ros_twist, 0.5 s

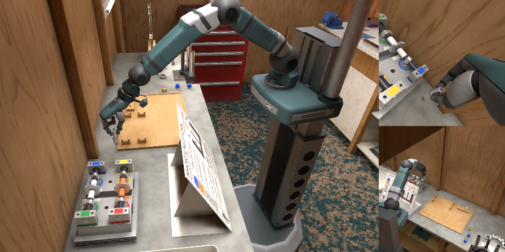R 749 42 222, 0 0 -100, 100 4 0, 0, tips 15 36 124, 16 58 125, 7 45 63. Base. Camera 736 914 846, -25 -78 -58, -96 29 2

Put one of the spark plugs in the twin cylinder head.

twist: {linear: {x: 0.068, y: 0.191, z: -0.033}, angular: {x: 0.02, y: 0.01, z: 0.25}}
gripper: {position: 0.000}
thumb: {thumb_x: 0.000, thumb_y: 0.000, thumb_z: 0.000}
index: {index_x: 0.000, index_y: 0.000, index_z: 0.000}
middle: {middle_x: 0.000, middle_y: 0.000, middle_z: 0.000}
cmd_vel: {linear: {x: 0.000, y: 0.000}, angular: {z: 0.000}}
